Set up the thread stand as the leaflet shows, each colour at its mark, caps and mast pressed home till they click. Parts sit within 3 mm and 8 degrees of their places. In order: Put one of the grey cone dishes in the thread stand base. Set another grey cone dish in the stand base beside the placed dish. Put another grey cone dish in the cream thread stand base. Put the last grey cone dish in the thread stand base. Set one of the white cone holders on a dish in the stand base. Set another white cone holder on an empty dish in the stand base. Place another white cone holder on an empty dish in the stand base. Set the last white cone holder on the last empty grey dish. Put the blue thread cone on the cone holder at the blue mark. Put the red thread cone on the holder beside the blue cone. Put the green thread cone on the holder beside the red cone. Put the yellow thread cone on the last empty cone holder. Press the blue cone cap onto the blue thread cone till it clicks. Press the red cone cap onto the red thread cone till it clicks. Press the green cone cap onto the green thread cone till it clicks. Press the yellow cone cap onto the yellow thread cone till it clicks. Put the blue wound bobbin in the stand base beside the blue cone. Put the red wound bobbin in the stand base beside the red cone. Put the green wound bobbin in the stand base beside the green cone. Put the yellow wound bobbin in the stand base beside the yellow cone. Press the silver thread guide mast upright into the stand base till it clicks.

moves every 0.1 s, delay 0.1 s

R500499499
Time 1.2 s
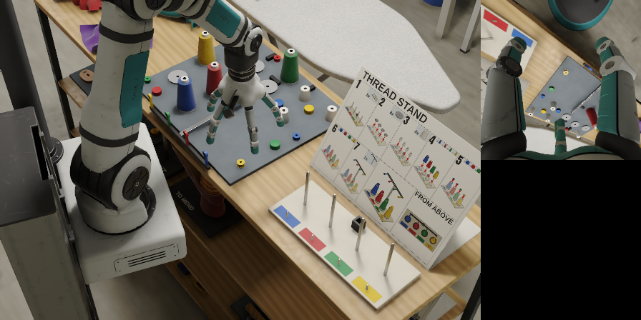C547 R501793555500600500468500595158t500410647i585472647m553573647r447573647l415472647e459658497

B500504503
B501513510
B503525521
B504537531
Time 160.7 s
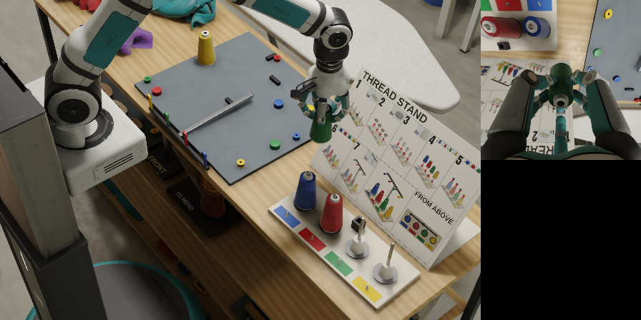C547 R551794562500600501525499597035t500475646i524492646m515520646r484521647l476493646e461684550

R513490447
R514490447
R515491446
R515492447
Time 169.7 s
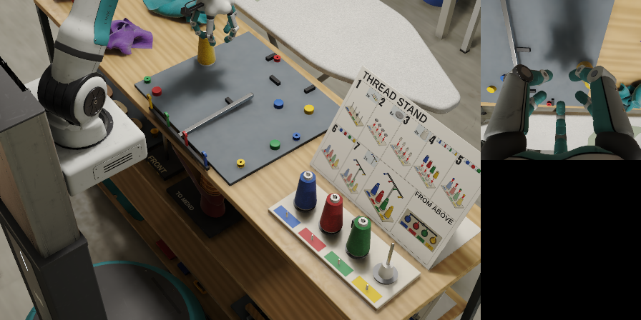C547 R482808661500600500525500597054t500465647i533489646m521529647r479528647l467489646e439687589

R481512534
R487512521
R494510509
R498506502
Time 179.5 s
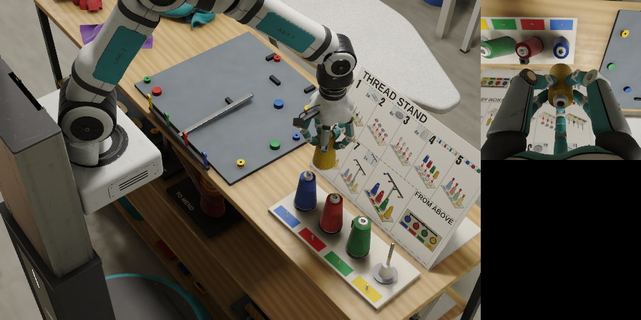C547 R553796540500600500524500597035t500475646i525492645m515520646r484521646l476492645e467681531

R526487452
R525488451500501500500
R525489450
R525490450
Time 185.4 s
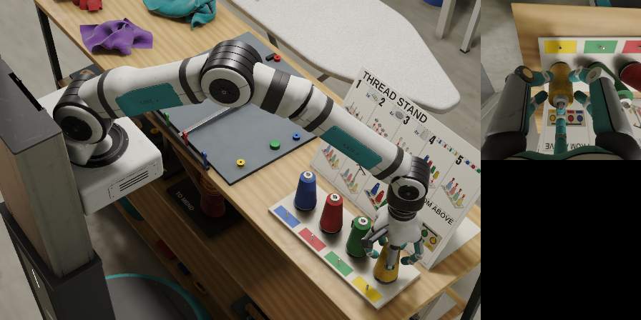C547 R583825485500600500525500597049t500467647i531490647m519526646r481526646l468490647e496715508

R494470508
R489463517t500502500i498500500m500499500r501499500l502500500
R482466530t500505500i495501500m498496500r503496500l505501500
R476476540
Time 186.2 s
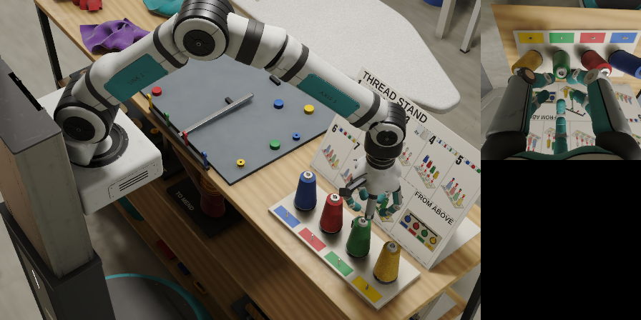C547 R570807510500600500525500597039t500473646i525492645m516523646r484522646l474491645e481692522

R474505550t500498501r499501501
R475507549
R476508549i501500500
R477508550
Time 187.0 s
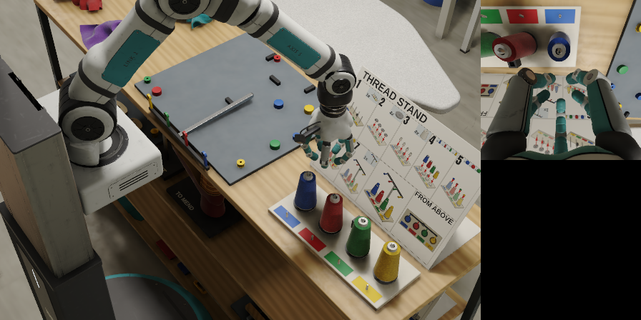C547 R551813550500600500525500597040t500472647i527491647m516523646r484522646l473491647e474686537

R480507551
R482507551
R482508551
R482508551
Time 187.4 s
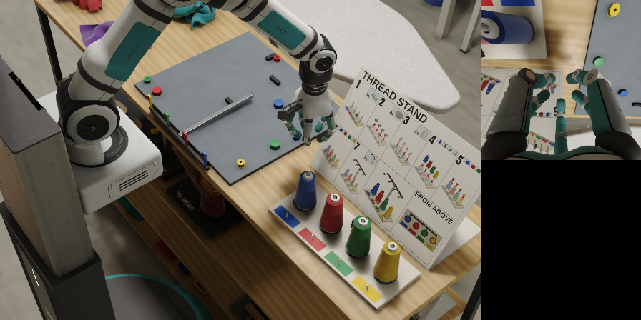C547 R542817575500600500525500597040t500472647i527491647m516523646r484522646l473491647e471686549

R483508551
R484508552
R485510552
R486511551
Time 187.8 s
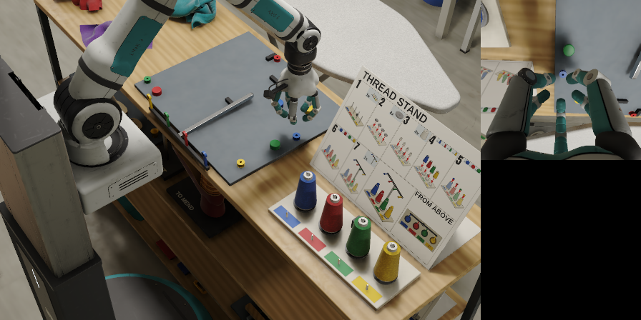C547 R535821598500600500525500597040t500472647i527491647m516523646r484522646l473491647e471690560

R486512551
R487514549
R489517543
R491518534
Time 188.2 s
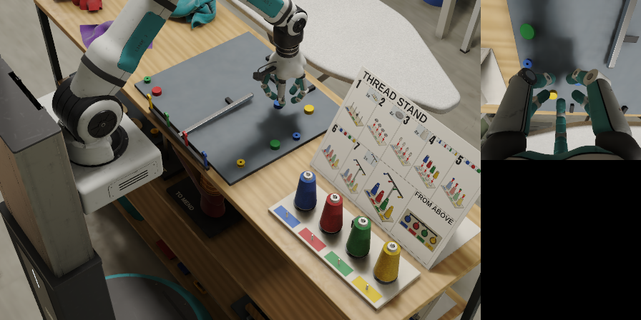C547 R530826617500600500525500597040t500472647i527491647m516523646r484522646l473491647e471695569

R495515520
R498511508
R499506502
hold
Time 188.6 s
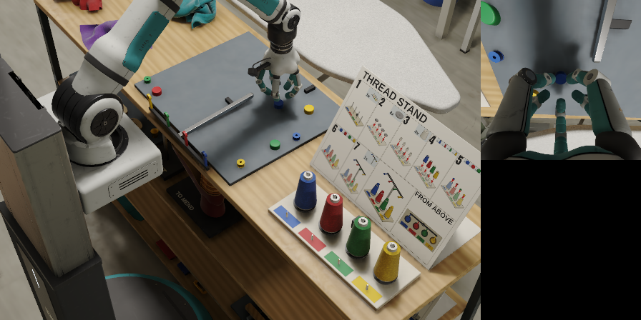C547 R527833628500600500525500597040t500472647i527491647m517523646r484522646l473491647e472702576

hold
hold
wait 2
R501499497
R502499496
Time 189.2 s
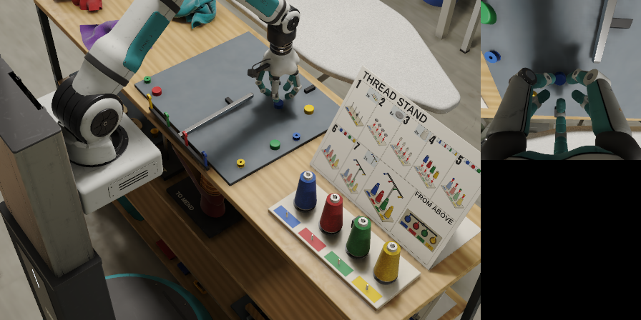C547 R527834628500600500525500597040t500472647i527491647m517523646r484522646l473491647e472702576

R501499497
hold
hold
hold
hold
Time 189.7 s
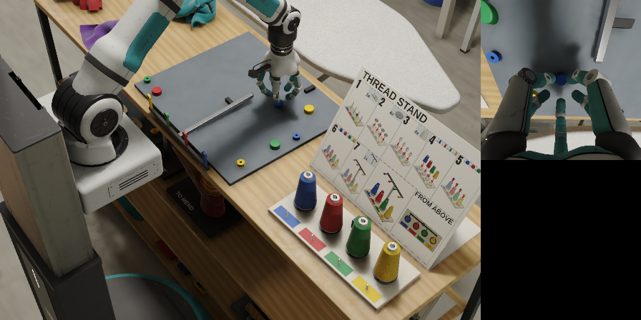C547 R528834627500600500525500597040t500472647i527491647m517523646r484522646l473491647e472702576

hold
R499505499
R499512499
R499518499
R499519499
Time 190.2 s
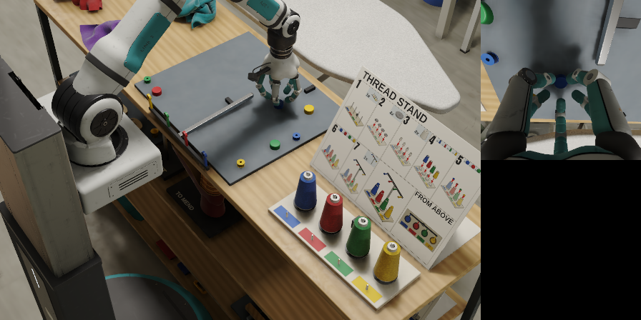C547 R527837627500600500525500597040t500472647i527491647m516523646r484522646l473491647e473703577

R499515499
R500509499
R500504499
R500501499
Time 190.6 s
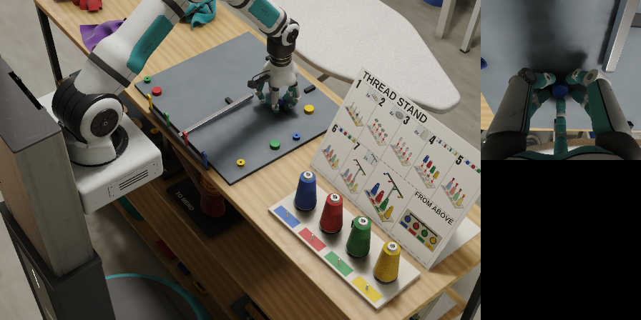C547 R527844627500600500525500597040t500472647i527491647m516523646r484522646l473491647e475708579

hold
Rt500502500i498500500m500499500r501499500l501501500
Rt500505500i495501500m498497500r503496500l504502500
hold
Rt500505500i495502500m497497500r503496500l505502500
Rt500505500i495502500m497497500r503496500l505501500
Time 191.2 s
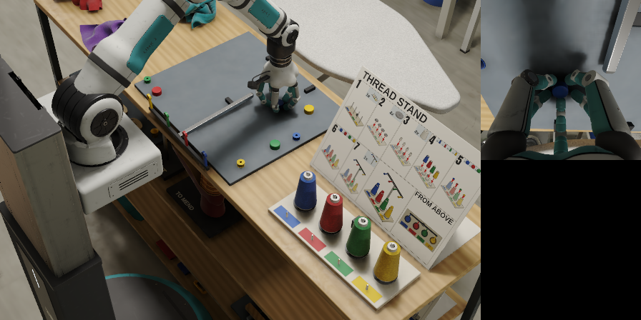C547 R527844628500600500525500597034t500476647i523492647m515521646r486520647l476492647e475708579

Rt500505500i495502500m497497500r503496500l505501500
Rt500505500i495502500m498496500r503496500l505502500
Rt500500499i499500500m498496501r500500499l501500500
Rt500499499m498496500
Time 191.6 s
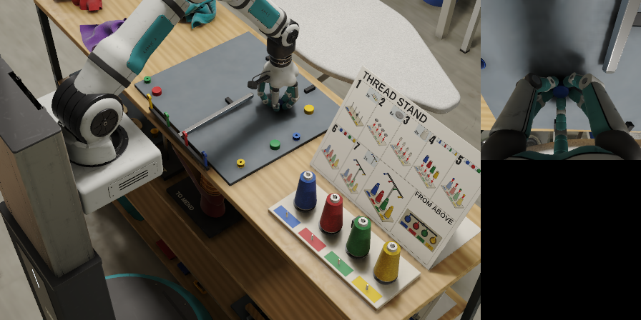C547 R527844628500600500525500597026t500480647i519494647m512518646r488517648l480493647e475708579

Rt500505498i494502497m498497498r504494497l506502497
Rt500511496i487505493m494492494r508488494l513504493
Rt500512495i485505492m493491493r509487493l515505492
Rm493490493
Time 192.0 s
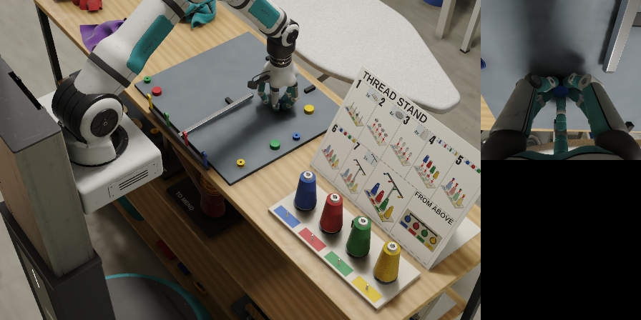C547 R527844628500600500525500597024t500481647i518494647m512516647r488517647l481494647e475708579

hold
hold
R500491498
R500483496
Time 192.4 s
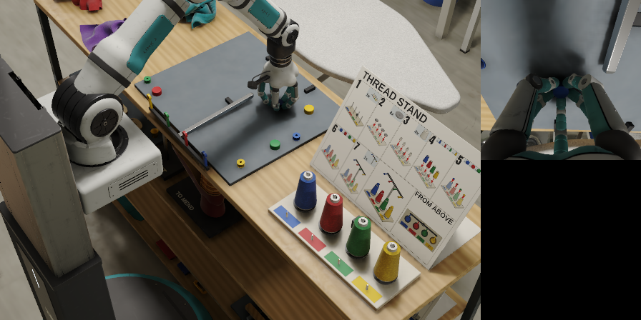C547 R527844627500600500525500597023t500481647i518495647m511516646r489516647l481494647e475707579

R502475486
R503471473
R505470461
R506473454
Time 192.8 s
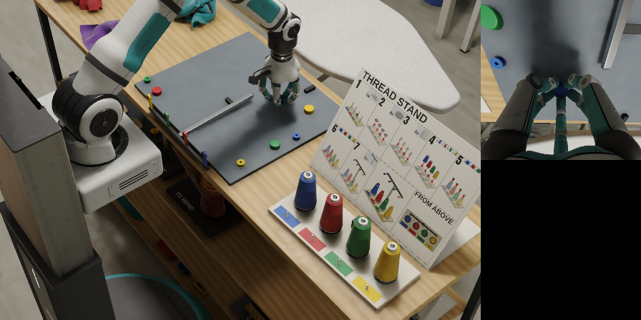C547 R528833620500600500525500597023t500481647i518495647m511516646r489516647l481494646e472697571

R507477451
R507479451t500511495i484504492m492489493r509486492l515505493
R507480450499500500500t500513493i483504490m491487491r511484490l516506491
R507481450t500514492i481505489m490486490r512483489l517506490
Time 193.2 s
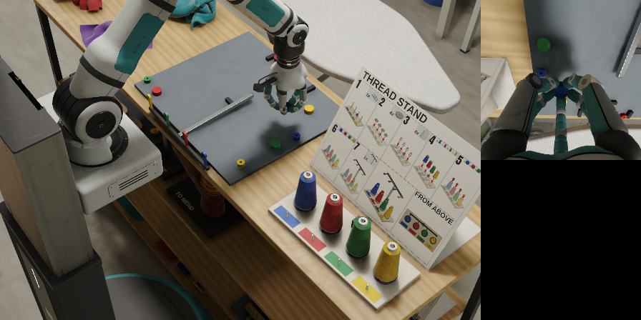C547 R531824602500600501525499597023t500481647i518495647m511516646r488516647l482494646e470690561

R506482449
R506483449t500514493l518506490
R507484449
R507484449
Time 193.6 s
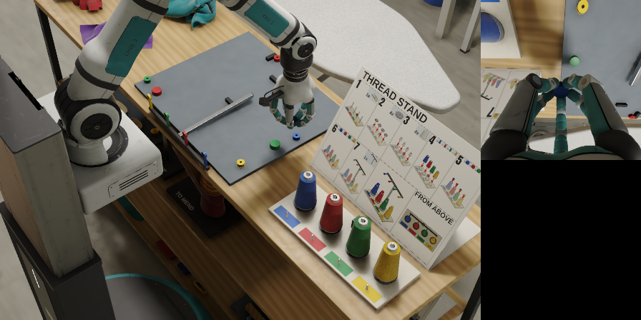C547 R534816578500600500525500597022t500482647i517495646m511516646r489516647l482494647e466682547

R507484449
R506485449
R507487449
R506489450
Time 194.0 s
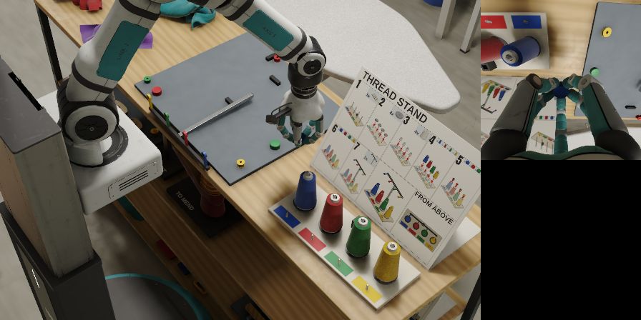C547 R537810559500600500525500597022t500482647i517494646m511516646r489516647l482494647e464680540

R505493455
R504497463
R503502475
R502505486
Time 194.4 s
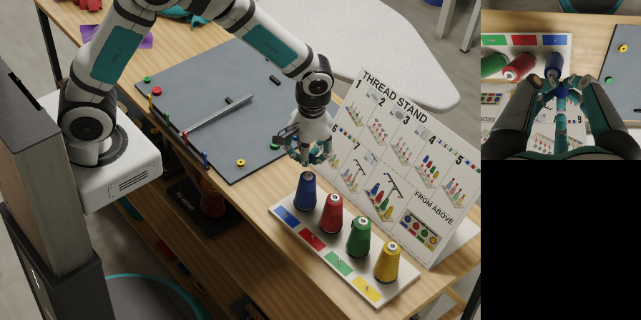C547 R540808539500600500525500597022t500482647i517494646m511516646r489516647l482494647e464679532

hold
hold
R499499500
hold
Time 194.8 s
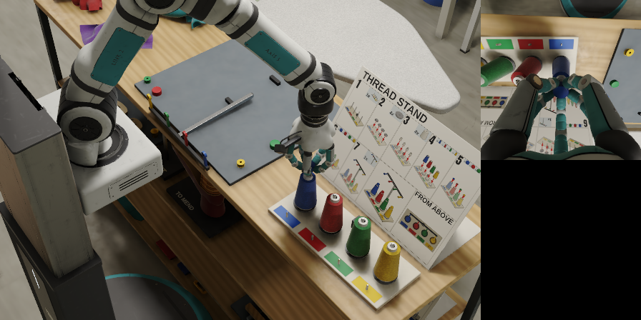C547 R541809537500600500525500597022t500482647i517494646m511516646r489516647l482494647e464679532

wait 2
R498499500
hold
R498499500
hold
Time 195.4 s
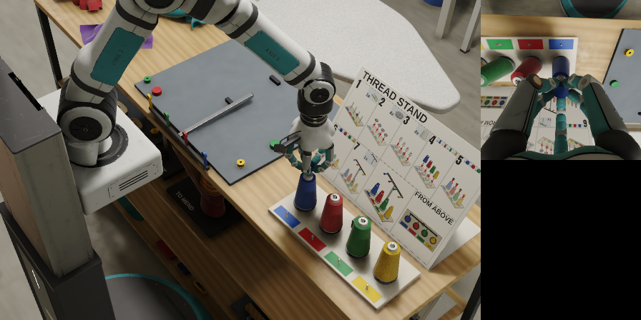C547 R541809537500600500525500597022t500482647i517495646m511516646r489516647l482494647e464679532

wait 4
Ri482504490r511483490
hold
hold
R499504499
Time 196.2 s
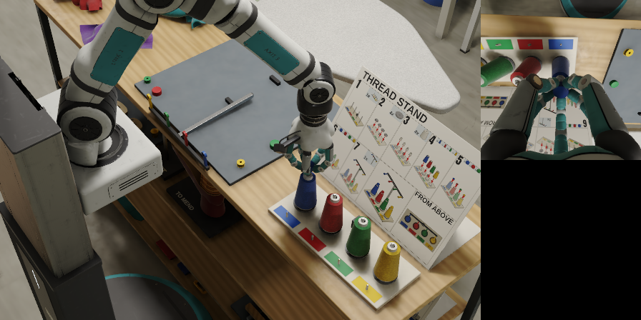C547 R540809537500600500525500597022t500482647i517494647m511516646r489516647l482494647e464679532

R499507499
R499509499
R500508499
R499507499
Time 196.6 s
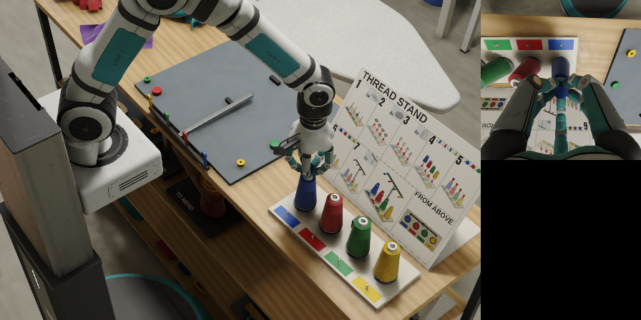C547 R540812537500600500525500597022t500482647i517494647m511516646r489516647l482494647e467680532

R499505500
hold
hold
R499500499
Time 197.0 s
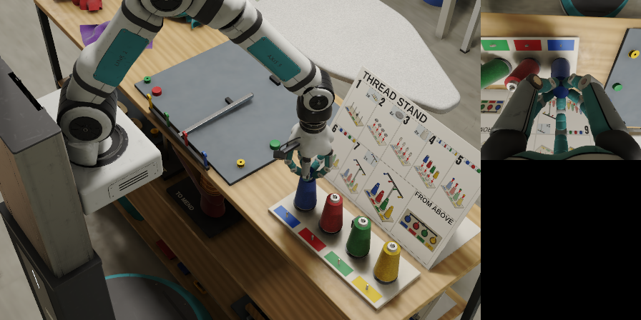C547 R541814537500600500525500597022t500482647i517494647m511516646r489516647l482494647e467681532

hold
Rt500517490i478506487m487483488r513479485l523507486
R499502499t500526482i466510475m480473476r521469473l534511474
R499504499t500531477i461511466m477469468r524465464l539513465
R499506499i461511466m477468468r524465464
